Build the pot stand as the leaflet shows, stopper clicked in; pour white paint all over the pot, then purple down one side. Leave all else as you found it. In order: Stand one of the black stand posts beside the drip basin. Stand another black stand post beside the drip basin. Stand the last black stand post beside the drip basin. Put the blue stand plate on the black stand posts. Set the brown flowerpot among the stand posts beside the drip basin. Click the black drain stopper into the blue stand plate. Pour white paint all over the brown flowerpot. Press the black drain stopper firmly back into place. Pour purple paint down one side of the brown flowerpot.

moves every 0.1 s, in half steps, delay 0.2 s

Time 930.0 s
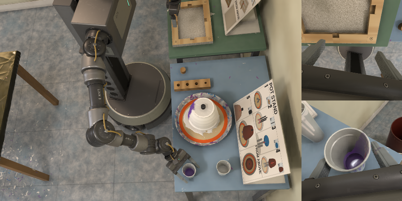C564 R491877323562557446434500425086e399793353 L481837529500600500479500402110e507751581

hold
hold
hold
hold
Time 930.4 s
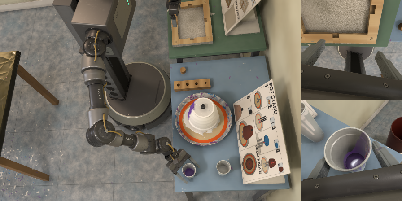C564 R491877323562557446434500425086e399793353 L481837528500600500479500402110e507751581

hold
hold
hold
hold
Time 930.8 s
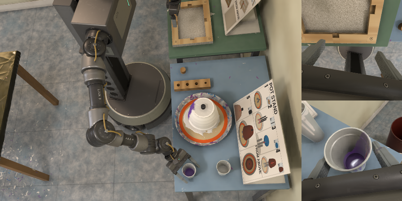C564 R491877323562557446434500425086e399793353 L481837528500600500479500402110e507751581

hold
hold
R495482504
R489464509
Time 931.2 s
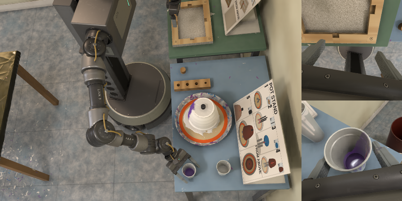C564 R491877323562557446434500425086e399793353 L481837528500600500479500402110e507751581

R484444513
R480436519501500502500
R473430524504500505500
R467428531508500510503
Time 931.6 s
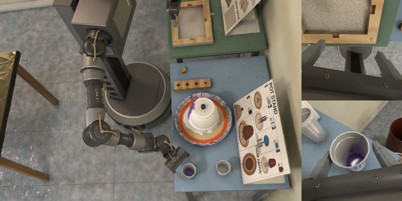C564 R488869324562557446434500425086e392789352 L481837528500600500479500402110e507751581

R462428535512500514500
R459432538515500516505
R464444529512500514500
R474462521509500511500
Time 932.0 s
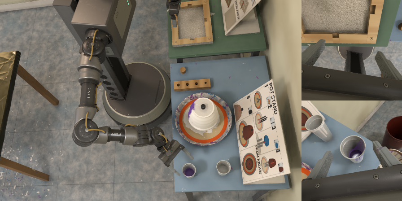C564 R481855331558565450434500424091e382782352 L481837528500600500479500402110e507751581

R487480512
R495494504
hold
hold
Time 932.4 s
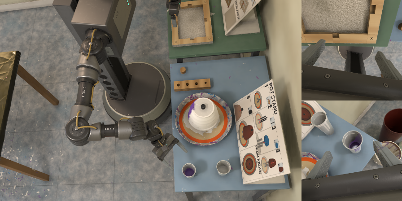C564 R477848335554570454435500424091e380781352 L481837529500600500479500402110e507751581

hold
hold
hold
hold
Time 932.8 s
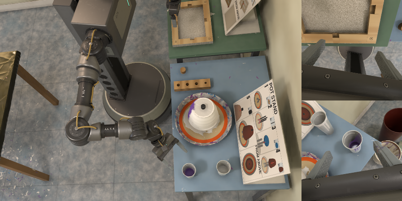C564 R477848335554571454434500424091e380781352 L481837528500600500479500402110e507751581

hold
hold
hold
hold
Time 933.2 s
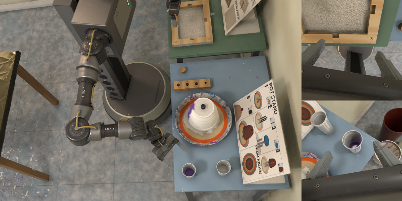C564 R477848334553571454434500425091e380781352 L481837528500600500479500402110e507751581

hold
hold
hold
hold
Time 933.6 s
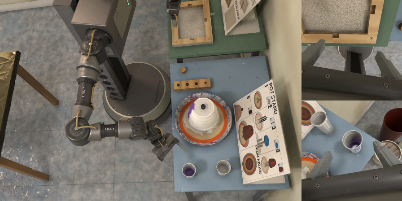C564 R477848335554571454434500424091e380781352 L481837528500600500479500402110e507751581

hold
hold
hold
hold
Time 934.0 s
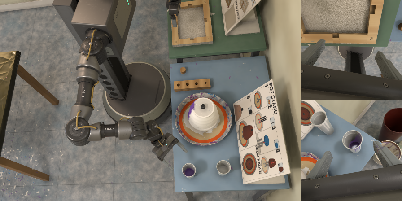C564 R477848335554571454434500424091e380781352 L481837528500600500479500402110e507751581

hold
hold
hold
hold
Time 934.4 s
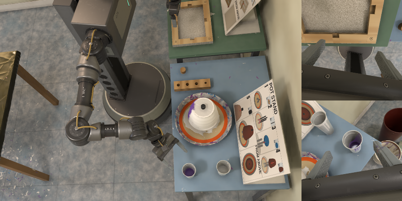C564 R477848335554571454434500424091e380781352 L481837528500600500479500402110e507751581

hold
hold
hold
hold
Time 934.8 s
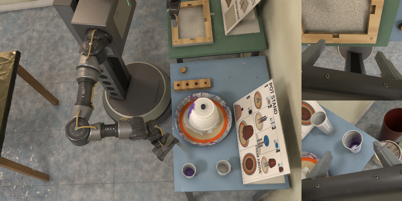C564 R477848335554571454434500424091e380781352 L481837528500600500479500402110e507751581

hold
hold
hold
hold
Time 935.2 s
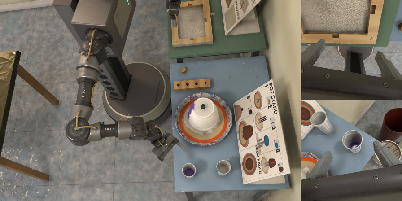C564 R477848335554571454434500424091e380781352 L481837528500600500479500402110e507751581

hold
hold
hold
hold
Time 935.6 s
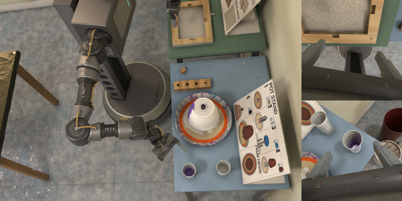C564 R477848335554571454434500424091e380781352 L481837528500600500479500402110e507751581

hold
hold
hold
hold
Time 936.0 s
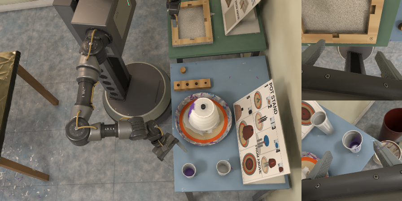C564 R477848335554571454434500424091e380781352 L481837528500600500479500402110e507751581

hold
hold
hold
hold
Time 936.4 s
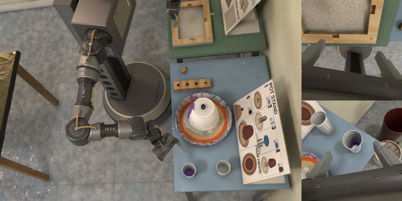C564 R477848335554571454434500424091e380781352 L481837528500600500479500402110e507751581

hold
hold
hold
hold
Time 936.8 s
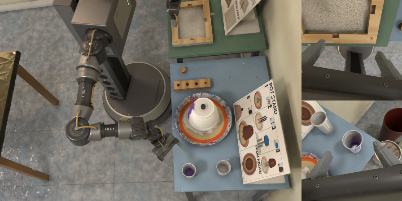C564 R477848335554571454434500424091e380781352 L481837528500600500479500402110e507751581

hold
hold
hold
hold
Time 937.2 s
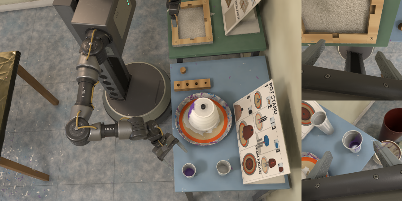C564 R477848335554571454434500424091e380781352 L481837528500600500479500402110e507751581

hold
hold
hold
hold
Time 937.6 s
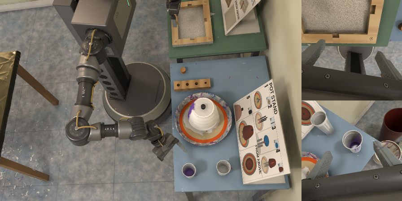C564 R477848335554571454434500424091e380781352 L481837528500600500479500402110e507751581

hold
hold
hold
hold
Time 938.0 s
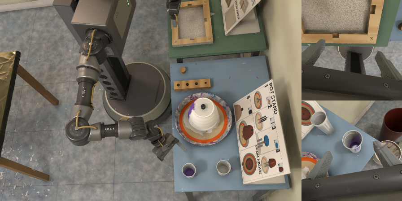C564 R477848335554571454434500424091e380781352 L481837528500600500479500402110e507751581

hold
hold
hold
hold
